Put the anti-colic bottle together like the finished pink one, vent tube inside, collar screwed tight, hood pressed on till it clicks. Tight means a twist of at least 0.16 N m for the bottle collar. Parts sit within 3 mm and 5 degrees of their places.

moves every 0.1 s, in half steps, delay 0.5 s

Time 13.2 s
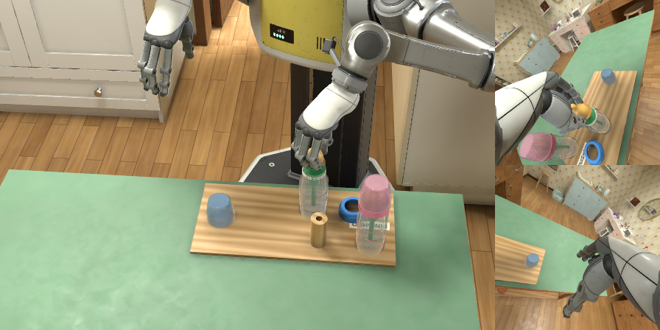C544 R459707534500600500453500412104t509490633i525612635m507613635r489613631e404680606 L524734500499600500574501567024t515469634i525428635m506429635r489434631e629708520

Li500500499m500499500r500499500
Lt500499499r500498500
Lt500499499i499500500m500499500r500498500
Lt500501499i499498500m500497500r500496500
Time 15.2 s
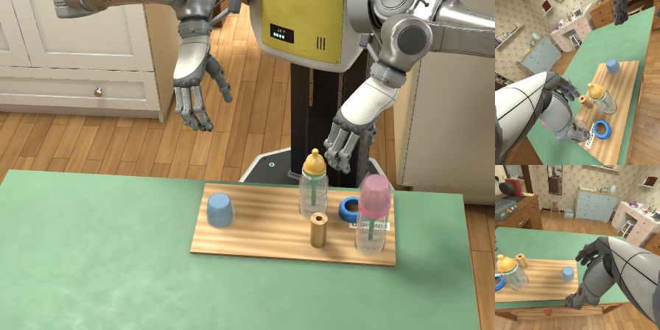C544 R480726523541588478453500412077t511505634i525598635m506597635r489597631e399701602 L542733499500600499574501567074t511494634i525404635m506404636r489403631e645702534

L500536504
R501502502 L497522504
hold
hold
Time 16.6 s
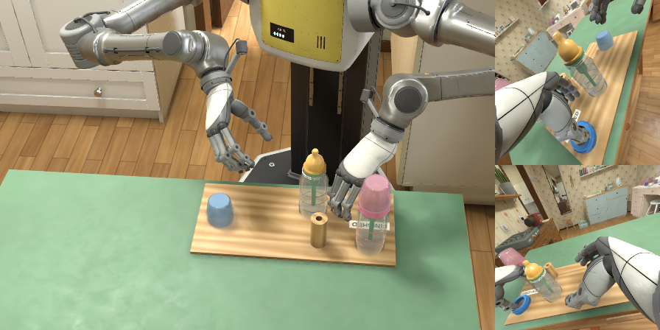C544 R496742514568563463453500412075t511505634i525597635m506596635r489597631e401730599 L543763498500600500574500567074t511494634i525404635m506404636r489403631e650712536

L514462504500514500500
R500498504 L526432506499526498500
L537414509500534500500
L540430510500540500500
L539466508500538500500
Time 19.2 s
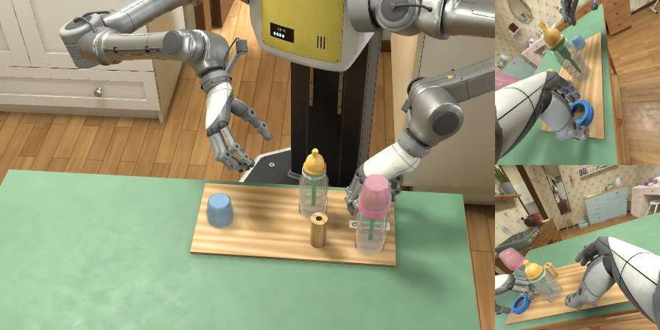C544 R496742515568563463453500412075t511505634i525597635m506596635r489597631e400730599 L554769500499600500593500537062t512488634i524410635m506409636r489408631e656702546

Lt502478497i499509499m500505499
R501500502499500498500 L499496503t503464492i499516497m500510498
R508506498497500495500 L499480503t503463490i499520496m500512497
R518516492495500491500 L499458503t503463490i498522495m500515497r500501500
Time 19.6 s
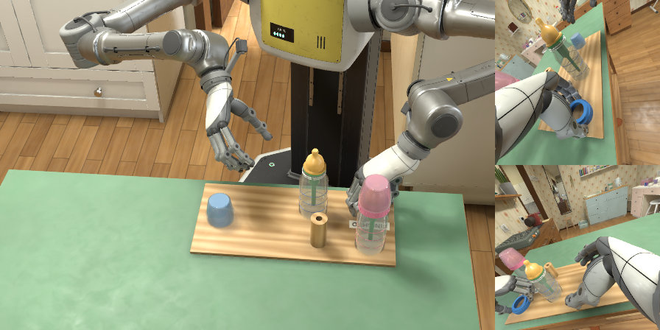C544 R496742515568563463453500412075t511505634i525597635m506596635r489597631e400730599 L554770500500600500593500537054t513485634i525415635m506414636r489414631e656702546

R536532482490502482500 L499424503t503464490i498523495r500503500
R552544474486502475500 L496396502t503464490
R555546472486500474500 L490378503t503463489
R550542475486500475500 L481376503500496500500t503463489
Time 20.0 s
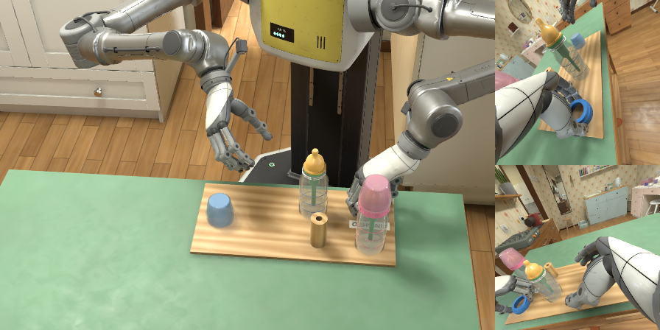C544 R496742515569563463453500412075t511505634i525597635m506596635r489597631e400731599 L554770500500600500593500537050t513482634i525417636m506415635r489420631e656702546

R536530482491502484500 L471400502500482500500t503463489m499515496
R522516490496502493500 L465430503502466499500t503463490
R511506496 L463454502502454499500t503463490
L461466503500446500500t503463489m500515496e457524444
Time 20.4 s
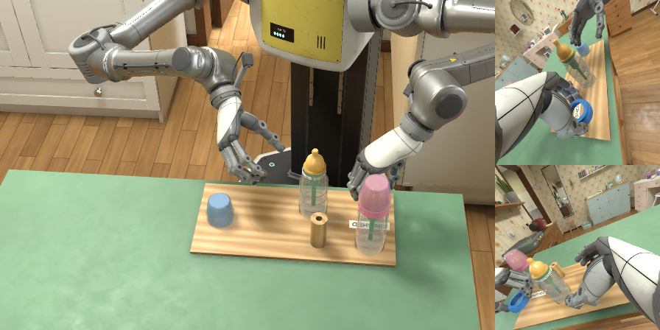C544 R504748510575552460453500412075t511505634i525597635m506596635r489597631e405742597 L554755500500600500593500537050t513482634i525417636m507415636r489422632e656696548

L458472503498444501500t503463489e445522437
L454474503497444499500t503463489e430522427
L451478502499444498500t503463489e414516422
L449480503499444498500t503463489
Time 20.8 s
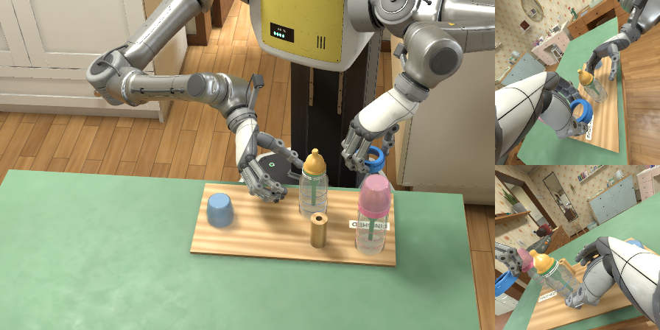C544 R512754506580541457453500412075t511505634i525597635m506596635r489597631e412755595 L549735500500600500587500549049t513482634i526417636m506415636r489423632e653696544

L447480504497444499500t503463489
L449482503497446499500t503463489e397484445
L454484503499452498500t503463489e412462464
L461486503499458498500t503463489e428446481
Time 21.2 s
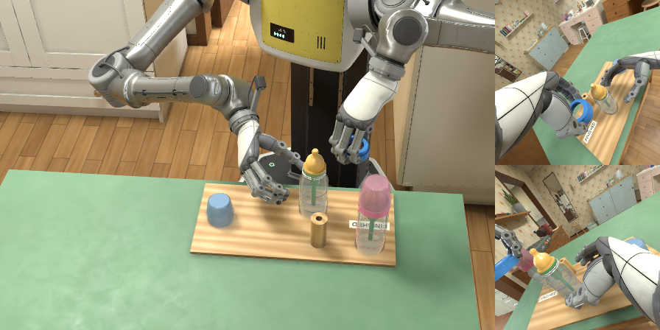C544 R513755506580541456452500412075t511505634i525597635m506596635r489597631e413756595 L540728500500600500561500579049t513482634i526417636m507415636r489423632e642701531

L471490505499468498500t503463489e447452491
L480498504500476500500t503463489e461464496
L488508502500486500500t503463489e478480498
L496512502t503463489e496492500
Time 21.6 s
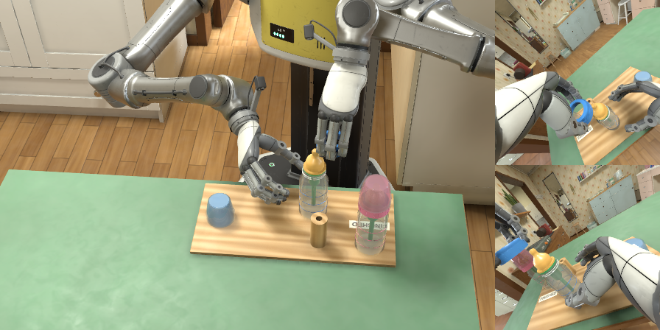C544 R513755505580541456452500412075t511505634i525597635m506596635r489597631e413756595 L530725500500600500524500597049t513482634i526417636m507415636r489423632e622700518

L499508503t503463489
Lt503463490
Lt503463490
L499498503t503463489
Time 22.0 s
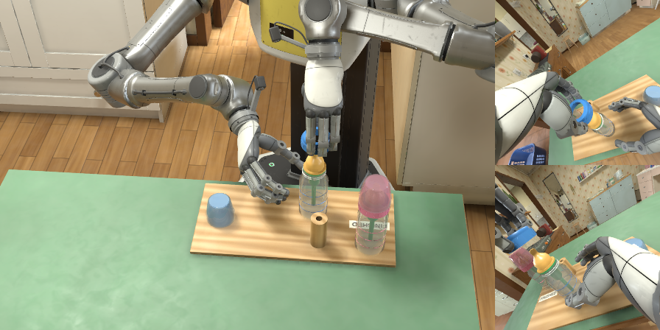C544 R513755506580541456452500412075t511505634i525597635m506596635r489597631e413756595 L523723500500600500498500600049t513482634i526417636m507415636r489423632e610690515

R501498502 L499500503t503463489
R511504496 L501508506t503463489e503498501
R524510489 L502518508t503463490e504496503
R537516484 L501532506t503463490e505500502
R540520482t500502500i500498500m500498500r500498500 L500544504t503463489e504510498
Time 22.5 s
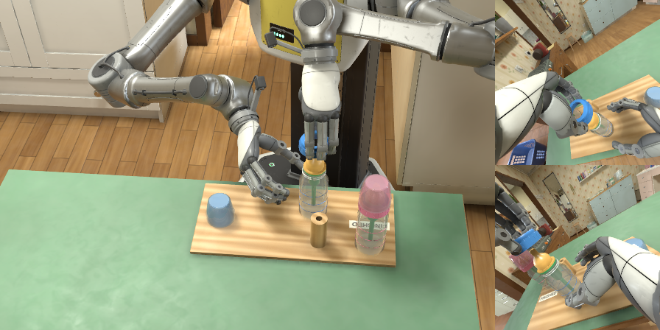C544 R513755506580541456452500412075t511505634i525597635m506596635r489597631e413756595 L523725500500600500496500600049t513482634i526417636m507415636r489423632e609688515

R533516486t501505500i500495500m500495500r500495500 L499544503t503463489
R521510493i500495500m500495500r500495500 L499536503t503463490
R511504499t501505500i500495500m500495500r500495500 L497530504t503463490
Rt501504500i500495500m500495500r500495500 L497524504t503463490
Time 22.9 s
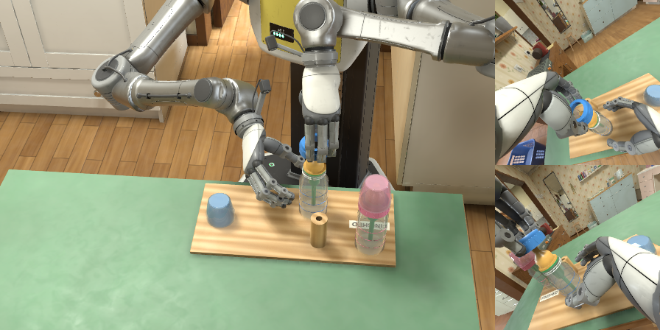C544 R516756504580541457452500412075t511505634i525597635m506596635r489597631e415757593 L523728500500600500496500600049t513482634i526417636m507415636r489423632e610688516

Rt501504500i500495500m500495500r500495500 L499518503t503463490
Rt501504500i500495500m500495500r500495500 L499512503t503463490
Rt501504500i500495500m500495500r500495500 L500506504t503463489
Rt501504500i500495500m500499500r500495500 L500504504t503463489i497522495
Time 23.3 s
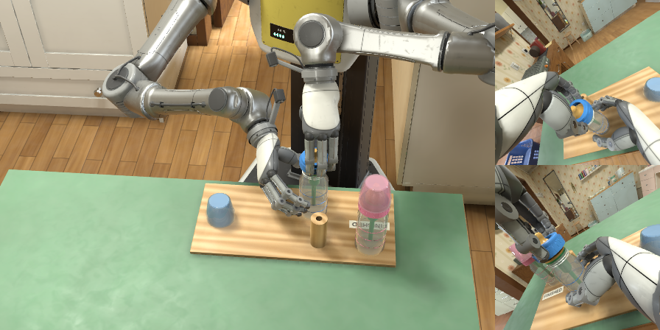C544 R523760501580541457452500412065t512510634i525592635m506591635r489592631e422760589 L523737500500600500496500600049t513482634i526417636m507415636r489423632e611690515

Rt500506500i500497500m500498500r500495500 Lt503463489
Rt501520497i499490498m500494498r500497500 Lt503463490
Rt503533492i499482496m500490497r500495499 L501504502501508502500t503463490r500504499
Rt503537490i499480496m500489497r500494499 L502504504501544502500t503463490
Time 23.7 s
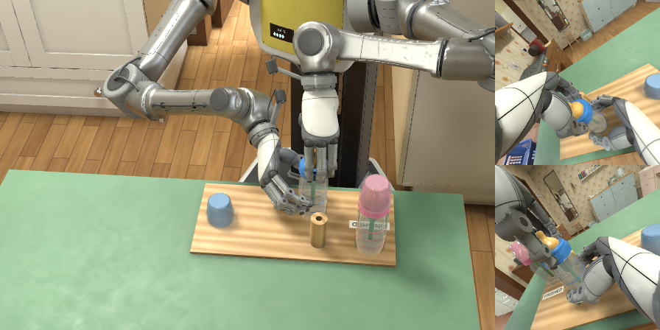C544 R523760500580541456452500412055t513514634i525586635m506586635r489586631e422760589 L523741500500600500496500600049t513482634i526417636m507415636r489423632e611693514

Rt503538490i499478496m500487497 L503504505502584499500t503463489r500502499
R499496503t503537490 L504504507500606500500t503463489r501501500e595512544
Rt503537490 L505504504500612500500t503463489e588506547
Rt503538489 L505504504501612502500t503463489r500503500
Rt503538489 L505504502501610502500t503463489r500502500
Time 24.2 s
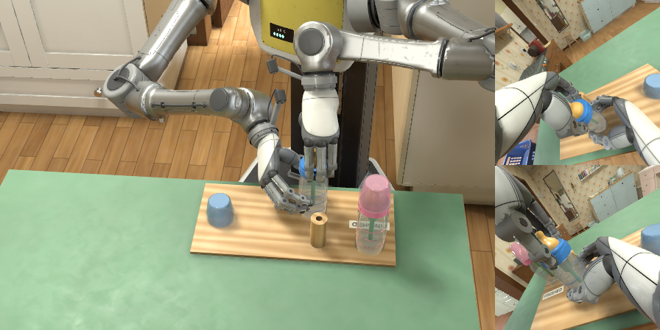C544 R523760501580541457452500412051t513517634i525584635m506585635r489583632e422760589 L523741501500600500499500600050t513482634i525417635m506415636r489423631e612693515

Rt503538489 L505504502501606502500t503463489m500515496r500501500
Rt503538489 L504504500501604502500t503463490r501500500
Rt503538489 L504506498503606501500t503463490
Rt503538489 L504506498502608499500t503463490r500501500
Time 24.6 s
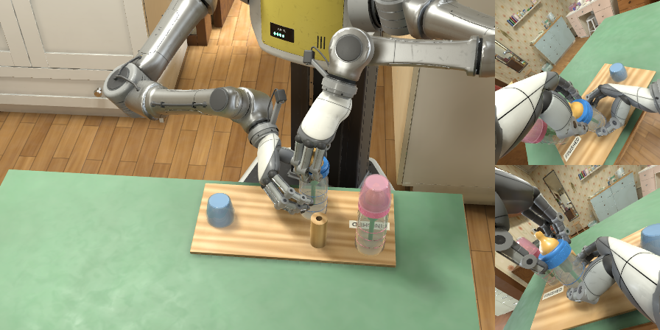C544 R523760501580541457452500412050t513517634i525583635m507584635r489582631e422760589 L523741501501600500563499578049t513482634i525417635m506415635r489423631e629695523

Rt503538489i498479495 L502504499502610499500t503463490r500502499
Rt503538489 L502504499502610499500t503464490e411530446
Rt503538489 L502504499501610497500t503463490
Rt503538489 L501502497501610497500t503463490r500504499
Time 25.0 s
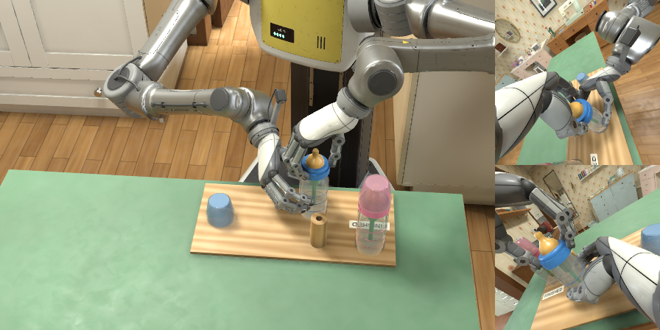C544 R523760501580541457452500412050t513517634i525583635m507584635r489582631e422760589 L524741501500600499599500510049t513482634i525417635m507415635r489423632e633695526

Rt503538489 L499502498501612497500t503463490e389522461
Rt503538489 L499502498498612496500t503463490e390502470
Rt503538489 L497500499498610496500t503463489r500502500e399470483
Rt503538489 L496500500498610496500t503463489e409420500
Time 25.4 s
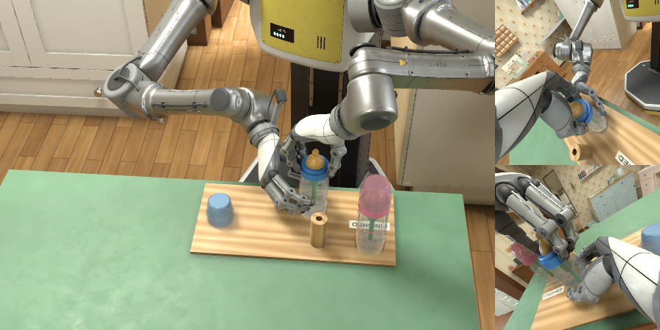C544 R523760500580541457452500412050t513517634i525583635m507584635r489582631e422760589 L524741501499600500577501436049t513482634i525417635m507415635r489423631e621701517

Rt503538489 L496500500498610496500t503463489e417380519
Rt503538489 L497498499496604497500t502470493i498519496m500512497r500501500e427384529
Rt503538489 L500498500499570498500t500488498i499507499m500505499e451426523
Rt503538489 L500498500499530498500t500501500i500499500m500499500r500499500e473464513
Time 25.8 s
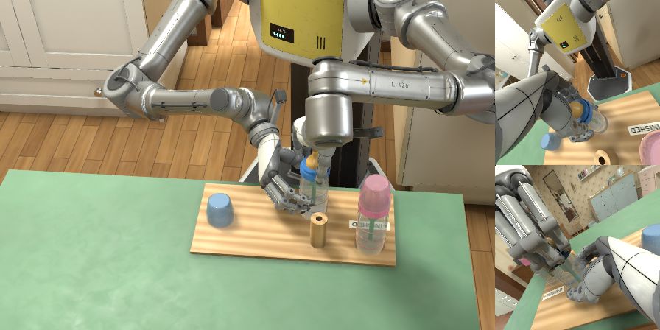C544 R523760500580541457452500412050t513517634i525583635m507584635r489582631e422760589 L525741500498600500507500400050t513482634i525417635m507415635r489424631e600704509

Rt503538489
Rt503537489 L501498502497498499500r500499500e491488505
Rt503537489 L500498504497490499500t500501500i500499500m500499500r500499500e493490504
Rt503538489 L500498504500478500500t500502500i500498500m500498500r500497500
